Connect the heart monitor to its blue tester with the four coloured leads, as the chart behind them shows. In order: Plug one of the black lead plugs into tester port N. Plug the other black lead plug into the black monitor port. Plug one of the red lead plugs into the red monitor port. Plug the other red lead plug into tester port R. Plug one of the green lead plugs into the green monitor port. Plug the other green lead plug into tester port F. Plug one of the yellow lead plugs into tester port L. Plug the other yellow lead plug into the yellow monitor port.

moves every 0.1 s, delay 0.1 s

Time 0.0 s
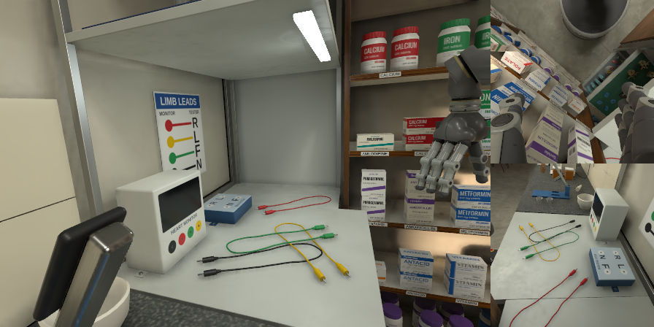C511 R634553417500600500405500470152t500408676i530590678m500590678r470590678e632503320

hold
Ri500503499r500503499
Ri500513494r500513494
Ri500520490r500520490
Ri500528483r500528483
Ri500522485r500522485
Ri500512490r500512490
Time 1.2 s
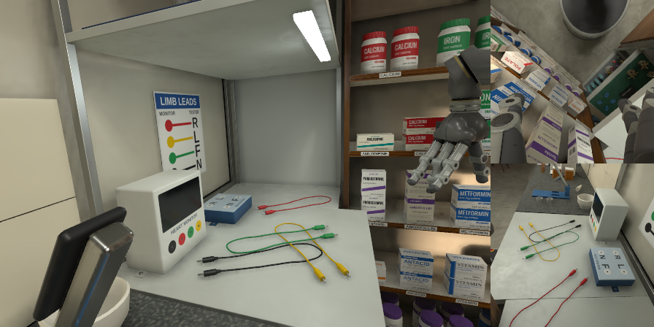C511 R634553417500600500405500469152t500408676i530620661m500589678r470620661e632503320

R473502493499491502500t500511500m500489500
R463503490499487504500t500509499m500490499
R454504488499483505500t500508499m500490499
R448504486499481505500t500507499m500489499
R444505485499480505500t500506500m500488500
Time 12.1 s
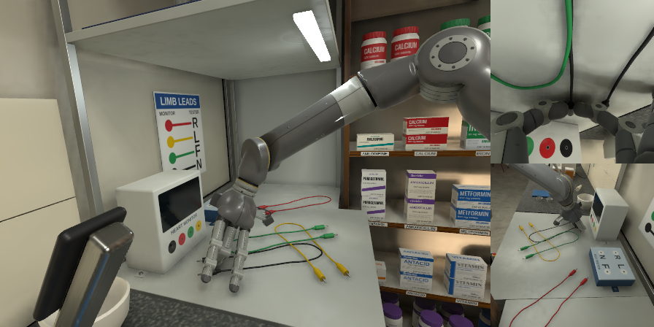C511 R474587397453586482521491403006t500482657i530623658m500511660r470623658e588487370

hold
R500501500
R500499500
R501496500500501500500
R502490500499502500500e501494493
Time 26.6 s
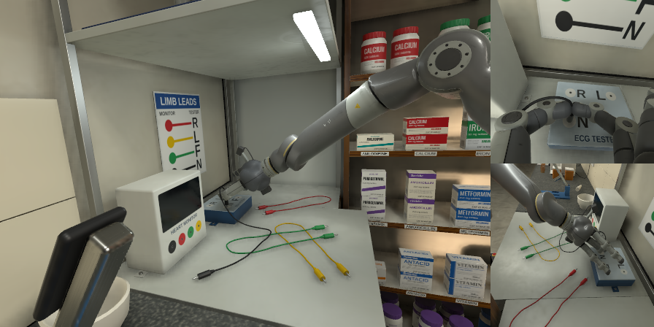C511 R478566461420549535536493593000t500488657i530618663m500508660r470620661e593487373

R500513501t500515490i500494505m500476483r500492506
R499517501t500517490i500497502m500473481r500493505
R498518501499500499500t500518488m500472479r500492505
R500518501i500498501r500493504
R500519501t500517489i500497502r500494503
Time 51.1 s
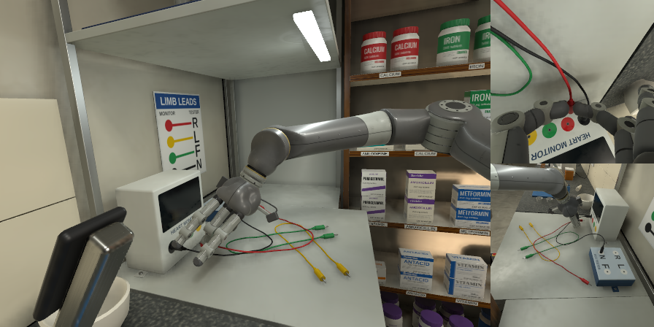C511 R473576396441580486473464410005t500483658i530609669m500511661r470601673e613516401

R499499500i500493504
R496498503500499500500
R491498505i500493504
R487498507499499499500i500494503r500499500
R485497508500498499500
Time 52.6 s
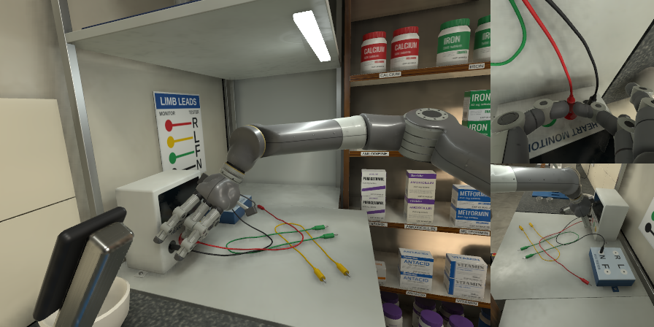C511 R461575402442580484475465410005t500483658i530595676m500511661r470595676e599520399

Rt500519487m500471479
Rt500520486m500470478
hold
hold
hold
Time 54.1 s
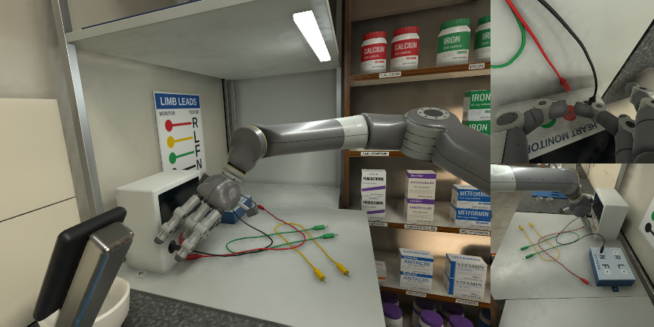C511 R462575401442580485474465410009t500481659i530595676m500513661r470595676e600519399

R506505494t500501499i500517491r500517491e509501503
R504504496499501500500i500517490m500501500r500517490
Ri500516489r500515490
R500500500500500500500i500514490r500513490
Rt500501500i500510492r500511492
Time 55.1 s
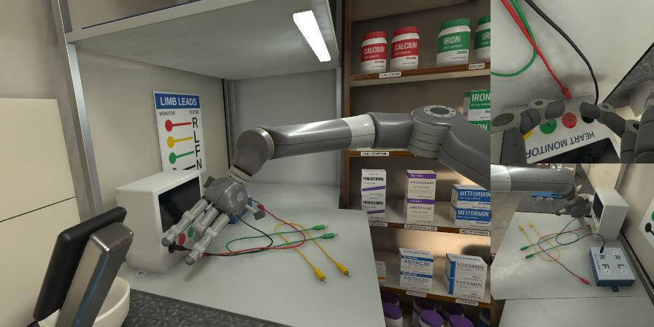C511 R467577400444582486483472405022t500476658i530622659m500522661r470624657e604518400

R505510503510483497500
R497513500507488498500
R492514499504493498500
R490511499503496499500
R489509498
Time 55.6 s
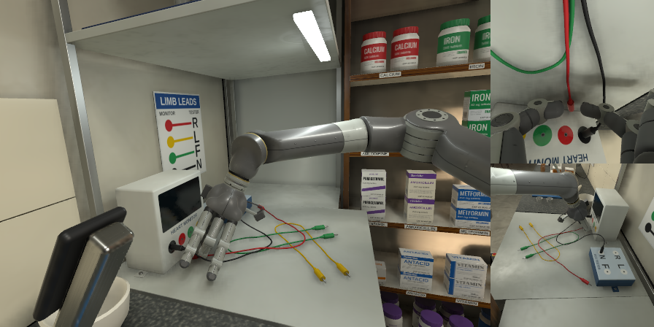C511 R467583401451586486506487401024t500476658i530622659m500522661r470625657e600520400

R490507499m500500499
R492505499500500500500
R495503500
hold
hold
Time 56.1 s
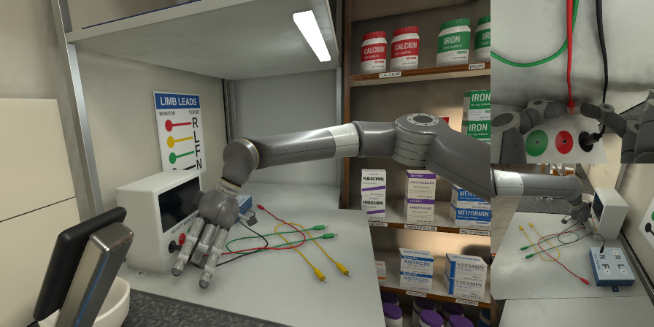C511 R463586401451586486507488401023t500476658i530622659m500522660r470625657e595522399

Rt500504500i500503498m500497500
Rt500505500m500496500
Rm500496500
Rt500503500m500496500
Rt500503501m500496501
Rm500496501
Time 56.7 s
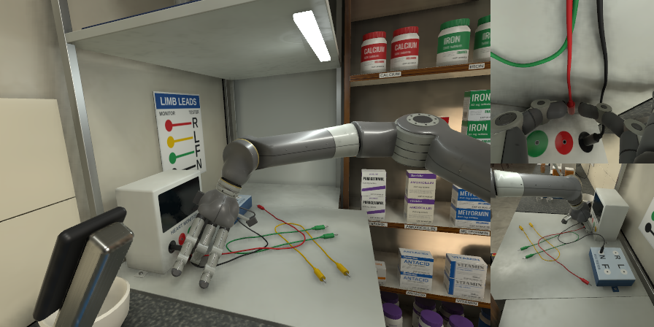C511 R463586401451586486507488401015t500480657i530624657m500518660r470625657e595522399

Rt500503500m500495500
Rt500504500m500495500
Rt500504500m500495500
Rt500501500m500498500
Rt500502498i500498502m500494497r500498502
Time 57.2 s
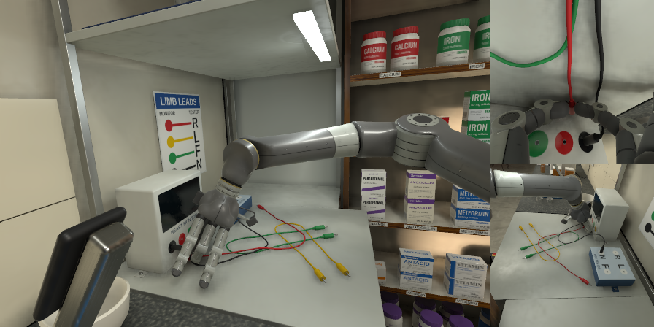C511 R463586401451586486507488401006t500484658i530625657m500513661r470625657e595522399

Rt500503498i500496504m500493496r500495504
Ri500495505
Rr500496503
Rt500504498i500498501m500492496r500496503
Ri500499501m500491496r500496503
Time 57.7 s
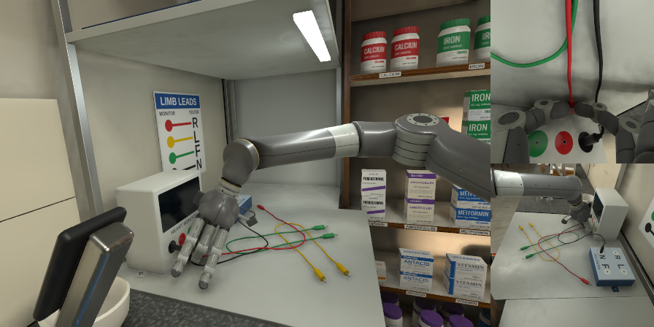C511 R463586401451586486507488401006t500484658i530620661m500513661r470619661e595522399

R501499500t500505497i500499501m500491495r500496503
R502497500i500496503m500490495r500497503e503502502
R505493501499502501500t500506497i500498501m500489494r500497502
R508489501497505501500i500499501m500488494r500495503
R510487500495508501500t500507496i500494504m500488493r500495503
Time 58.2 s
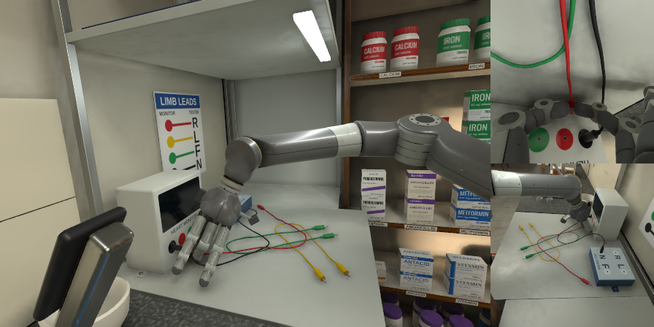C511 R464584401450585486505487401005t500484658i530616664m500512661r470614666e596522399

R509487498493510502500i500492506m500487493r500492505
R507488497491513502500t500508495i500494505m500486492r500493505
R506489496490514502500i500494504r500493504
R503491496491513502500t500509495i500499501m500485491
R500494496492511502500i500503498r500499501
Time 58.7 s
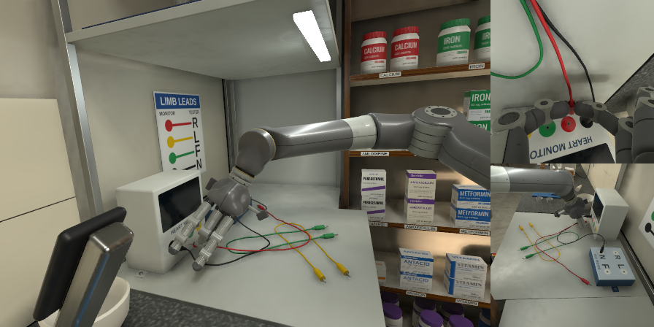C511 R468578400444582486483471406005t500484658i530607671m500512661r470604672e605519400

R498497497494507501500t500510494m500484490r500502499
R497498499497504501500i500506496m500483490
Rt500511493m500482489
Rt500512493i500499500m500481488r500498501
Rt500510495i500498502m500484491r500494503
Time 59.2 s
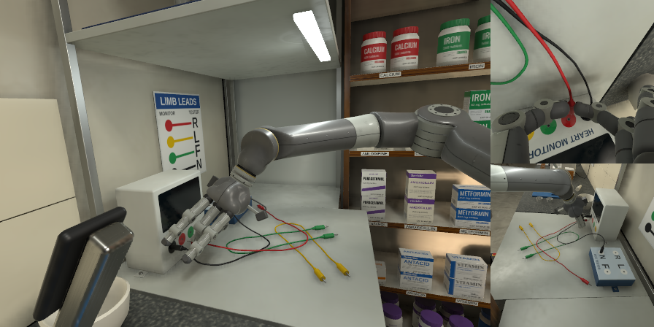C511 R467576399441579486474464410005t500484658i530613667m500512661r470605671e607518400

Ri500497502r500493504
R500499500t500510494r500493503
R497498503499501498500i500498501m500484490r500495502
R494497505498501496500
R494498504i500497502r500498501
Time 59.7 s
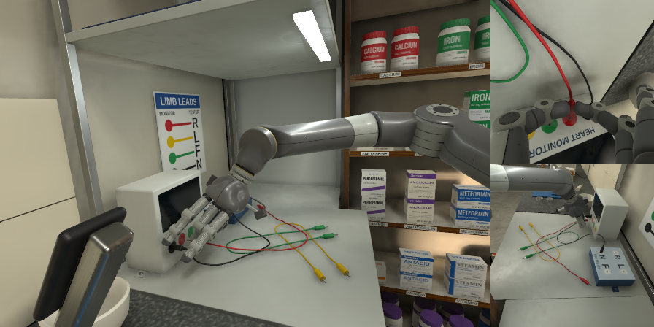C511 R466575400442580485473464411005t500484659i530608670m500512661r470596675e605518400

R495500503i500496502
R496500503
R496500502
R496500502i500496502
R496500502
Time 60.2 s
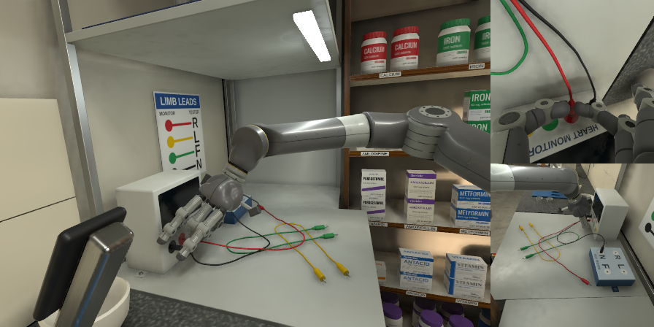C511 R464575401444581485472464411005t500484659i530603673m500512661r470595676e601518399

R495500501i500496502
R495499500t500511493i500497501m500482489
R495499501t500513492i500497501m500480487
R495499502t500515491i500497501m500477485
Rt500516489i500497501m500474482
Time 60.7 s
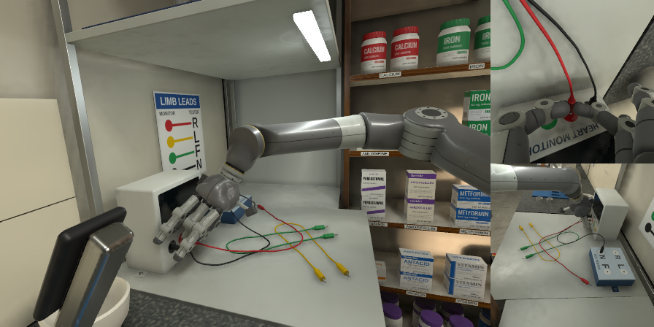C511 R462575401444581484472464411005t500484659i530597675m500512661r470595676e599519399

Rt500518488m500472480
Rt500520486m500470478
hold
R498499501501501499500
R498498500504501498500
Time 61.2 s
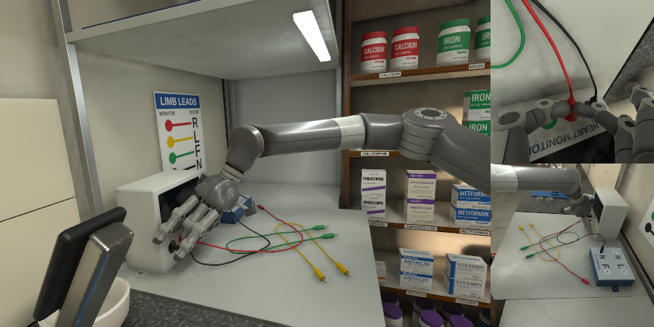C511 R461575402444581484473464411005t500484659i530595676m500512661r470596676e598519399

R498498499507501498500
R497498499508500497500e494489492
R497497499508500497500
R496497499509500497500
R496497499509499497500
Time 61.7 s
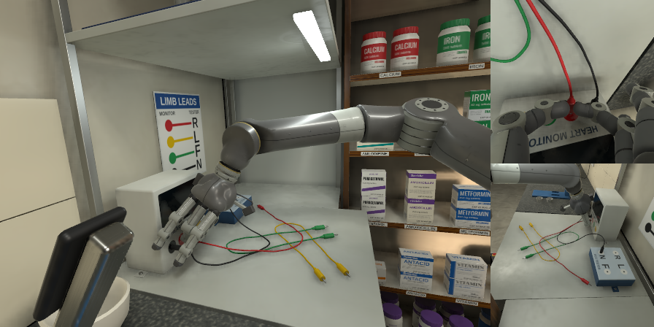C511 R461575401448585495471478407005t500484659i530595676m500512661r470595676e596514395

R495498500507499498500
R494498500505499499500
R496500500503500499500
hold
hold
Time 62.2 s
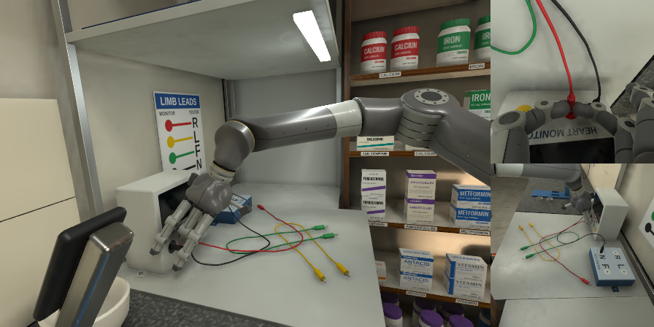C511 R460575402451587503471488405004t500484659i530595676m500511661r470595676e592509391

R498499499
hold
R499499500
hold
R500499501
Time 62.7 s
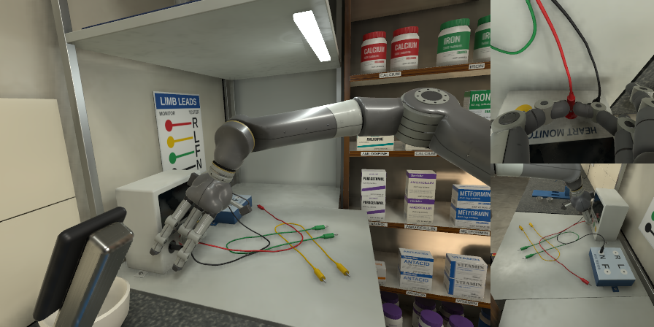C511 R460575402451587504471488405004t500484659i530595676m500511661r470595676e592509391

Rt500521484m500471479
R499498501
R498498501
hold
R497499501
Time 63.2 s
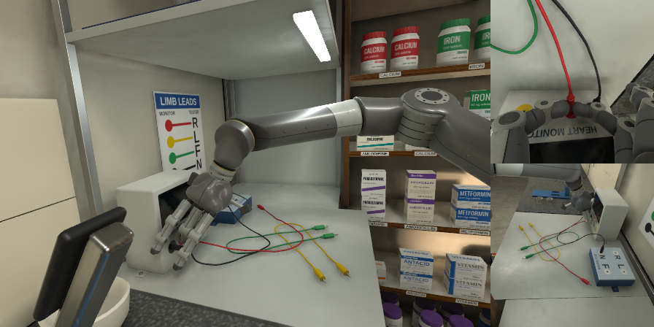C511 R460575402451587503471488405004t500483660i530595676m500511660r470595676e592509391

hold
hold
R499499500t500520484i500499500m500474482
R501499500t500517487m500478487
R506499498t500516488m500481489
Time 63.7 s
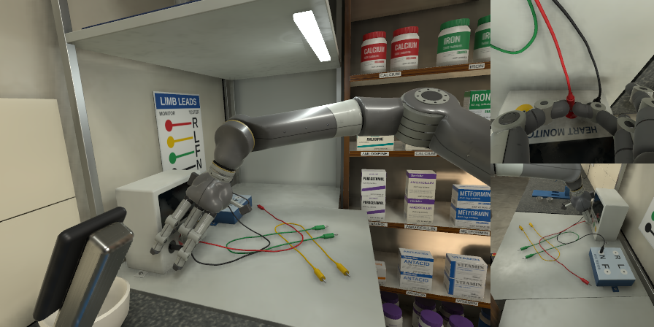C511 R460575402451587503471488405004t500483660i530594676m500511660r470595676e592509391

R512497495t500514489m500483491
R518495491500498500500t500511491i500499501m500488494r500498501
R522495487500496500500t500508493i500497502m500493497r500496502e522493503
R527498481500494499500t500507494i500498501m500493497r500498501e525493504
R530500474500490498500i500500501e526493503
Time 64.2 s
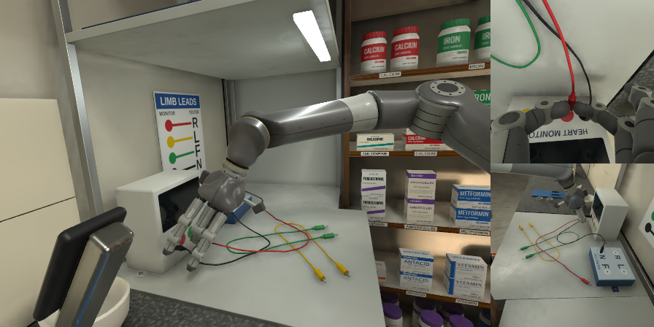C511 R469573397451587502475488404005t500485658i530592677m500513662r470593677e600506392

R531503469501487498500i500502499m500490494r500502499e526495503
R531506468501486498500m500488492
R531509472500487498500t500506497m500486491
R529512477500488499500m500485490
R525515483499490499500t500507497m500484489
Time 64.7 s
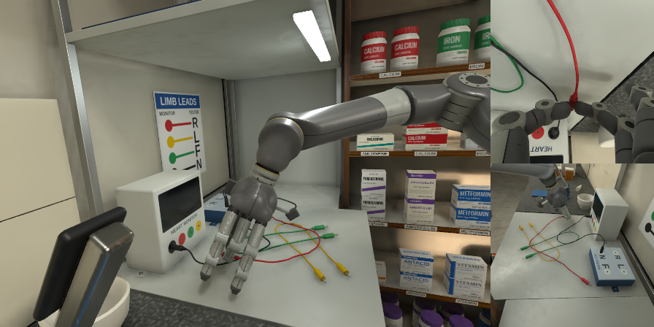C511 R487576381454588493498491400004t500486656i530594677m500513663r470594677e615503394

R521517488499493499500
R514516493500496500500
R509513497500498500500t500504498m500487491
R504509499t500502500m500491493
R502509499500499499500m500492495e499506503
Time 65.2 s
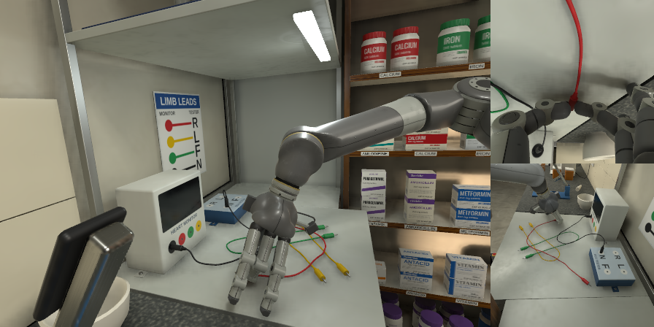C511 R495583377455588488507490401004t500486656i530596675m500513663r470594677e623505396

Rt500501500i500498501m500497499
Rt500500499m500501501
Rt500499499m500503501
Rt500497499m500505500
Rt500495499m500506500
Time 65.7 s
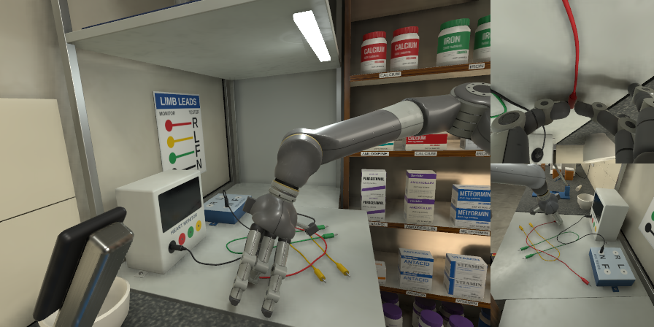C511 R495584377456588486507488401007t500484657i530598675m500514663r470594677e623508397

Rt500491500i500511495m500509498r500515492
Rt500494501i500513493m500506498r500520489
Ri500523485r500522486
Rt500498501i500520485m500501499r500517488
Ri500519484r500512491
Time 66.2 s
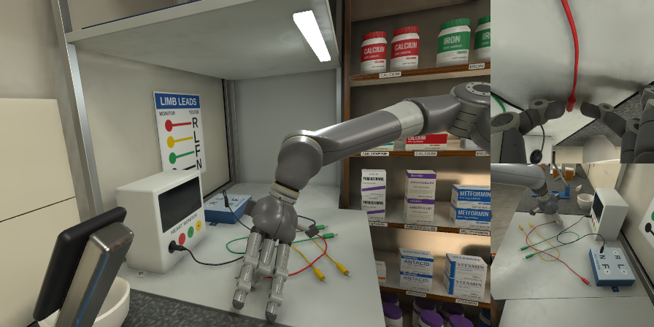C511 R496585376456589487508489401022t500477657i530616664m500522661r470614665e623507397

Ri500506494
Ri500500499r500503497
Ri500497502r500501499
Ri500499501r500501499
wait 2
R501500500500502501500
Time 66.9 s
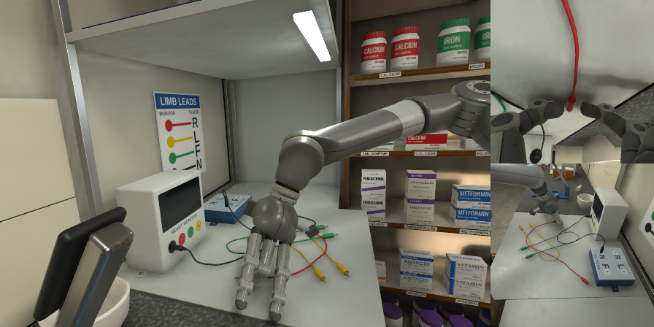C511 R495585376455589488508491401024t500476657i530625656m500522660r470624657e623507397

R503501499500505502500
R504501499500507503500
R504502499500507503500
R504503499500505502500
R502503499500503502500
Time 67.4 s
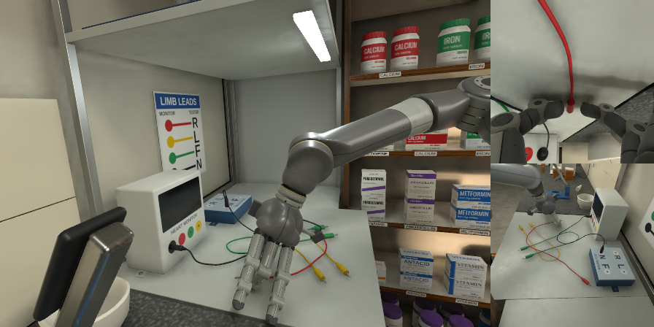C511 R497586376451587492499491400024t500476657i530625657m500522660r470625657e626504395

hold
hold
Rt500500501
hold
Rt500503501m500495500
Rt500504501
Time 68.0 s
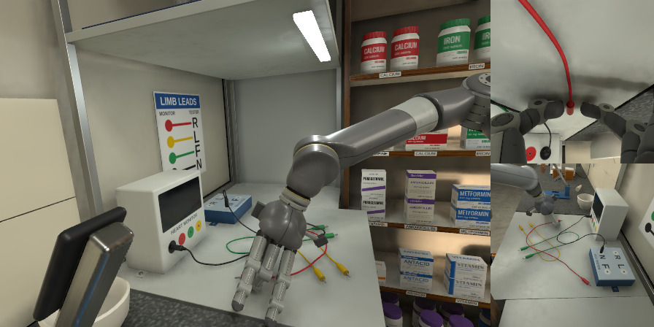C511 R497586376449586494497491400023t500476657i530625657m500522660r470625657e627503395

Rm500495500
Rt500504500m500495499
Rm500495500
Rt500503500m500495500
Rt500503500m500495500
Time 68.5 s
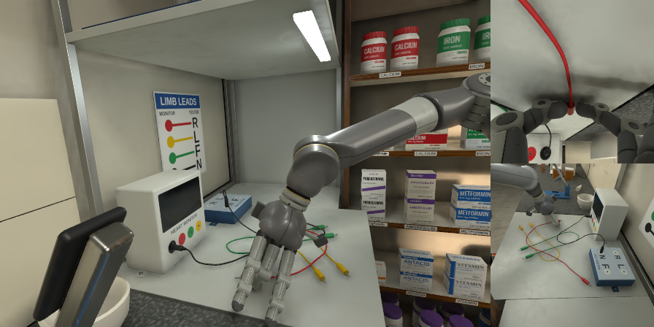C511 R497586376449586494497491400010t500481658i530625657m500515660r470625657e627503395

Rt500504500m500495500
Rt500499500m500499499
R500501500t500501499i500498502m500495497r500498502
Ri500495505r500494505
Rt500503499i500494505m500495498r500493506
Ri500493506m500494498r500494505
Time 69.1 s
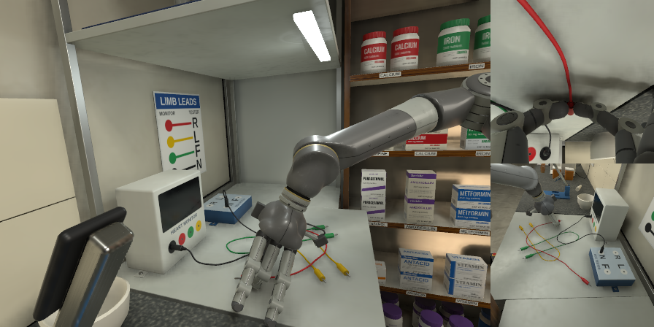C511 R497586376449586494497491400006t500482657i530623658m500512660r470623659e627503395

Ri500495504m500494497r500494505
Rt500504498i500493505m500493496r500494504
hold
R500498500t500506497i500492506m500491495r500496503
R500495501i500492506r500493504
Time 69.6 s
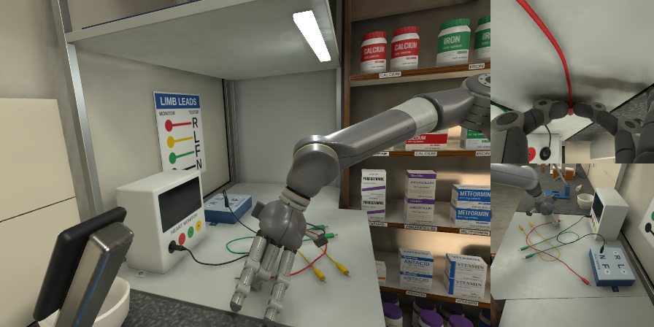C511 R497586376450586493497490401006t500482658i530619662m500511660r470613666e627504395

R499488501t500507497i500492506m500490495r500493504
R498479501500500500500i500492505m500489494r500494504
R495470504499502500500t500505498i500492505m500492496r500492504
R491465509499504500500t500504498i500492505m500493496r500492505e496492495
R482465516498507500500i500492505e489494496
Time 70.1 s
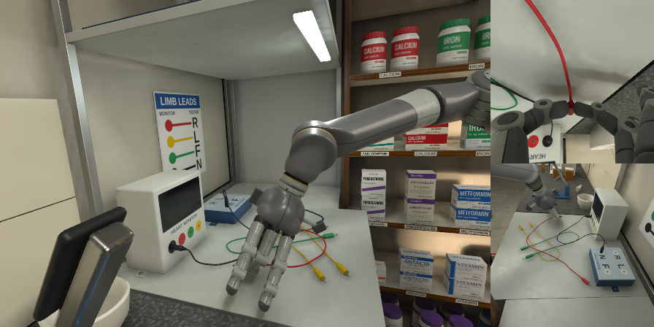C511 R496577377449586493495489401005t500483658i530607670m500511660r470604672e628501393

R475470521497510500500i500493503r500494503e481495496
R469484526496512501500i500496502r500497501
R467498528496514502500i500497501
R468513526496512502500t500505497i500496501m500491495r500499500
R471522522497509501500t500506497m500490495
